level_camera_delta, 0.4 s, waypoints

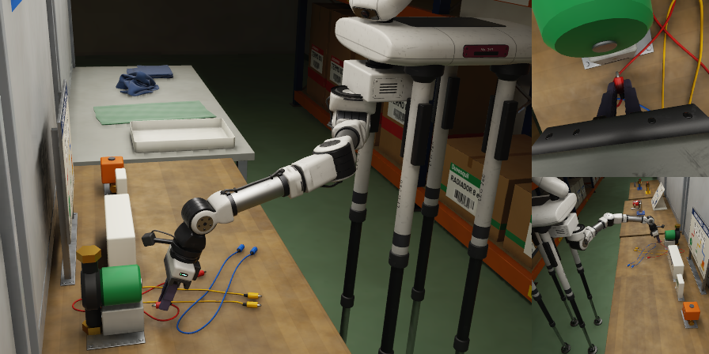R -200 792 1220, -35 93 -8, -24 0 97, 14. Base. Camera 848, 1 37 93, 100 -4 0

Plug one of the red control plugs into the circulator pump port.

R499500499500500500486 B500500500
